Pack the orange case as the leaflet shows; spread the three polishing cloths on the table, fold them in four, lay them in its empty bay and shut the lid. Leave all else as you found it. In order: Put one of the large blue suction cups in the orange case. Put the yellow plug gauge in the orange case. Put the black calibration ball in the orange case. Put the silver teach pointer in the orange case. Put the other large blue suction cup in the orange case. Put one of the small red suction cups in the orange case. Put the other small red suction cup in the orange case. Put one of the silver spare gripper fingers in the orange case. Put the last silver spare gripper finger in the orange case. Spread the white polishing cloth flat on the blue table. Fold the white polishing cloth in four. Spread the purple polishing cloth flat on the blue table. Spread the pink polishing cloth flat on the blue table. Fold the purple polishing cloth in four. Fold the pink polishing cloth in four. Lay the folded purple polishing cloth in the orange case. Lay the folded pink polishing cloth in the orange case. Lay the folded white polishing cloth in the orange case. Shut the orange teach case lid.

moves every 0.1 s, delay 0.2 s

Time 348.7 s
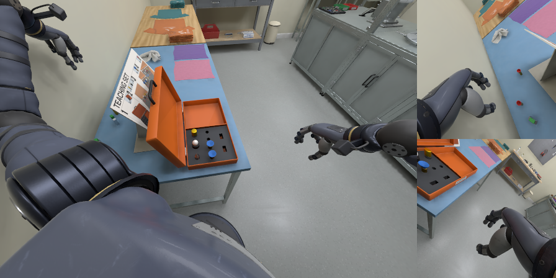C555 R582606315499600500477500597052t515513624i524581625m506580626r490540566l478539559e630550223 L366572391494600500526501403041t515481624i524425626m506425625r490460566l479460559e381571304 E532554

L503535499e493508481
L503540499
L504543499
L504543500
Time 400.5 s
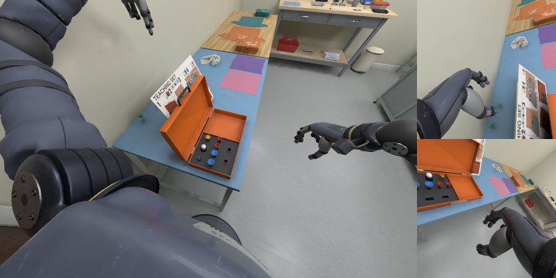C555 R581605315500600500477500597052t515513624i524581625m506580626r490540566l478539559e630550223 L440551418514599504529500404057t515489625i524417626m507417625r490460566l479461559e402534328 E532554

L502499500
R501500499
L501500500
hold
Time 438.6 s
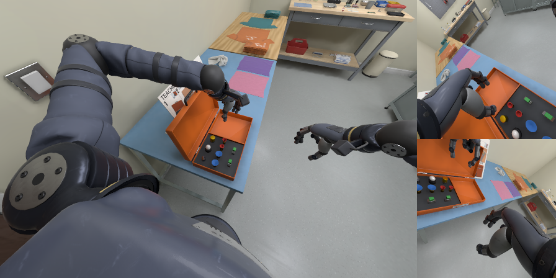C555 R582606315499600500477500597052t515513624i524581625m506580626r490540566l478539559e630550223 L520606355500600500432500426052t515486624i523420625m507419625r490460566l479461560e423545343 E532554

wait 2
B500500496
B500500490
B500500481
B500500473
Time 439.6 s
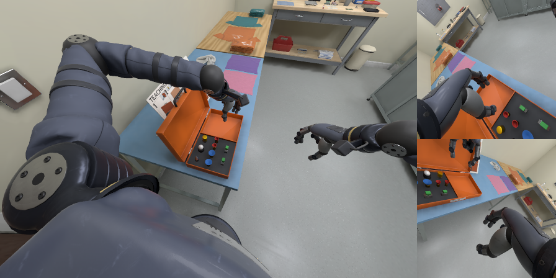C555 R582606315499600500477500597052t515513624i524581625m506580626r490540566l478539559e630550225 L520606355501600500432500427052t515486624i523420625m507419625r490460566l479461560e421545342 E532554

B500500441
B500500435
B500500430
R500500499 B500500426
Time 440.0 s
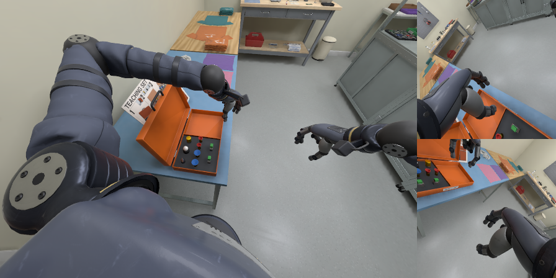C555 R582606314499600500477500597052t515513624i524581625m506580626r490540566l478539559e630550226 L520606355500600500432500427052t515486624i523420625m507419625r490460566l479461560e420545341 E532554

B500500422
L501499500 B500500419
R500499499 B500500417
B500500416
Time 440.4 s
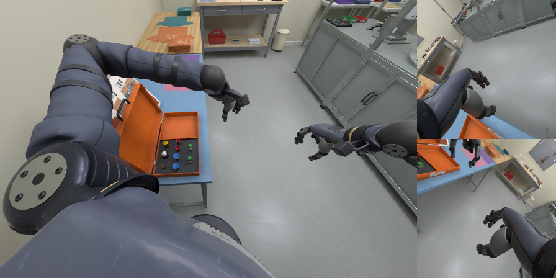C555 R582606314499600500477500597052t515513624i524581625m506580626r490540566l478539559e630550227 L520606355500600500432500427052t515486624i523420625m507419625r490460566l479461560e419545341 E532554

B500500414
B500500414
L500500499 B500500414
B500500416
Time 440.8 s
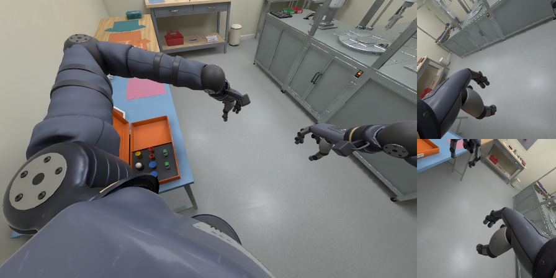C555 R582606314499600500477500597052t515513624i524581625m506580626r490540566l478539559e630550227 L521606355500600500432500427052t515486624i523420625m507419625r490460566l479461560e419545341 E532554

B500500418
B500500421
B500500423
L499500500 B500500427
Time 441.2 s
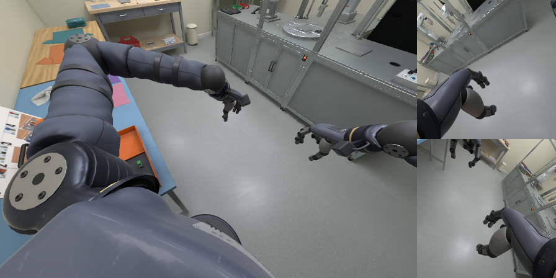C555 R582606314499600500477500597052t515513624i524581625m506580626r490540566l478539559e630550226 L521606355500600500432500427052t515486624i523420625m507419625r490460566l479461560e420545341 E532554

B500500432
B500500438
B500500443
B500500449
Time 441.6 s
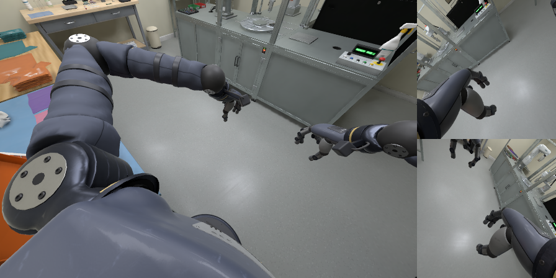C555 R582606314499600500477500597052t515513624i524581625m506580626r490540566l478539559e630550226 L521606355500600500432500427052t515486624i523420625m507419625r490460566l479461560e420545341 E532554

R499500501 L499500500 B500500456
B500500463
L498500500 B500500470
B500500477
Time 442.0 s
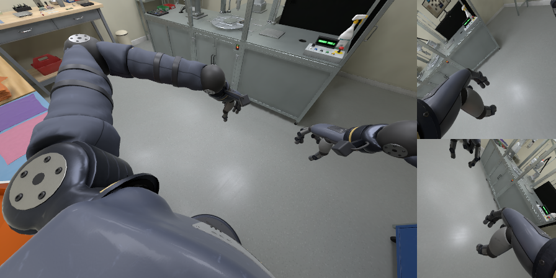C555 R582606314499600500477500597052t515513624i524581625m506580626r490540566l478539559e630550224 L520606355500600500432500427052t515486624i523420625m507419625r490460566l479461560e421545342 E532554

B500500485
R499500501 L499499500 B500500493
B504500498
B514500501
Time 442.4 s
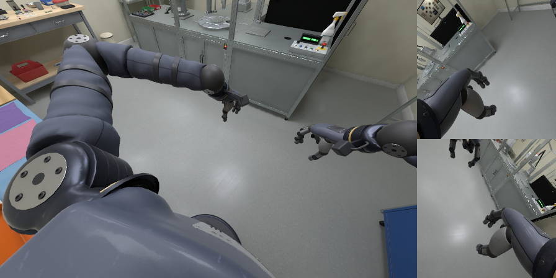C555 R582606314499600500477500597052t515513624i524581625m506580626r490540566l478539559e630550223 L520606355500600500432500427052t515486624i523420625m507419625r490460566l479461560e422546343 E532554

B527500501
B540500501
B550500501
B558500502
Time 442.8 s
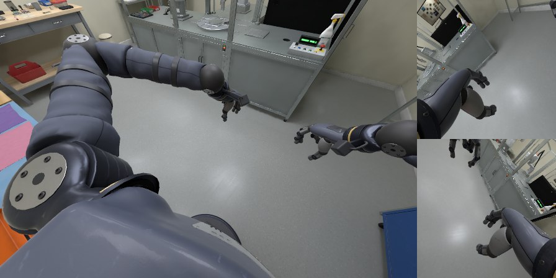C554 R582606315500600501477499597052t515513624i524581625m506580626r490540566l478539559e630550222 L520605356501600501432501427052t515486624i523420625m507419625r490460566l479461560e423546342 E532554

B563500502
B564500501
B563500501
L500500500 B559500501
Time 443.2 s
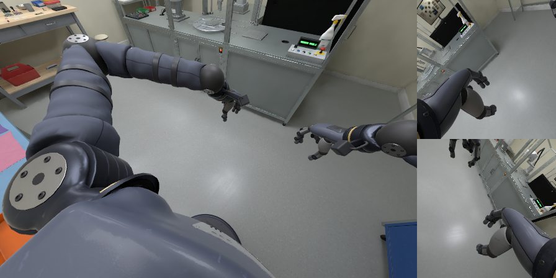C555 R582606315499600500477500597052t515513624i524581625m506580626r490540566l478539559e628550220 L520606355501600500432500427052t515486624i523420625m507419625r490460566l479461560e421546340 E532554

B552500501
B543500501
R498498497 B532500501
B519500501
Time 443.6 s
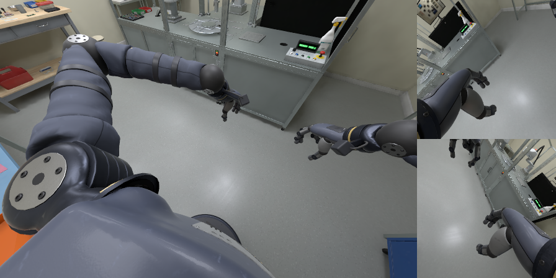C555 R581607314499600500477500597052t515513624i524581625m506580626r490540566l478539559e628550220 L520606355500600500432500427052t515486624i523420625m507419625r490460566l479461560e421545340 E532554

hold
B502500504
B503500511
B506500519
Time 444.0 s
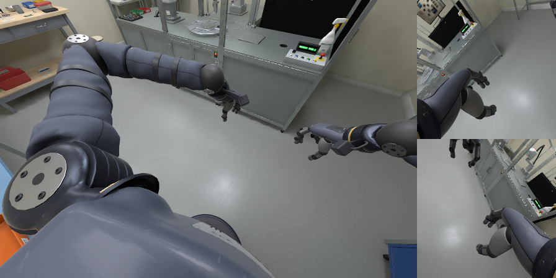C555 R581607314499600500477500597052t515513624i524581625m506580626r490540566l478539559e630550222 L520606355500600500432500427052t515486624i523420625m507419625r490460566l479461560e422545342 E532554

B509500526
R500501503 L500502503 B512500533
B515501540
B517501546
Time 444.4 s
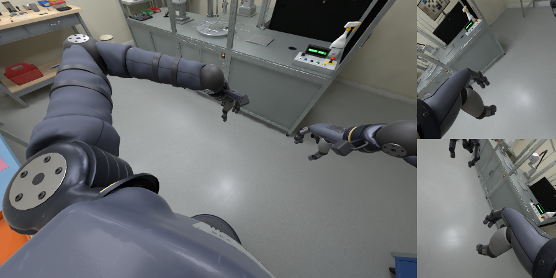C555 R582606315499600500477500597052t515513624i524581625m506580626r490540566l478539559e630550221 L520606355500600500432500427052t515486624i523420625m507419625r490460566l479461560e424545343 E532554

R499500501 L498500500 B519501551
B521501556
B523501561
B524502566
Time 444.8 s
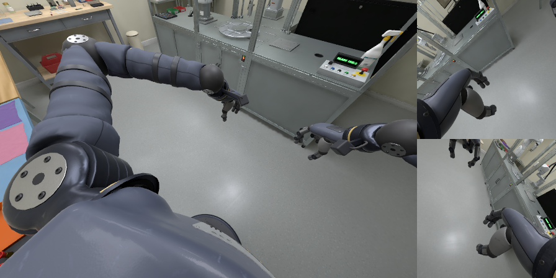C555 R581606315499600500477500597052t515513624i524581625m506580626r490540566l478539559e629550220 L520606355500600500432501426052t515486624i523420625m507419625r490460566l479461560e424546343 E532554

R499500500 B526502571
B528502574
B529502576
B530502581
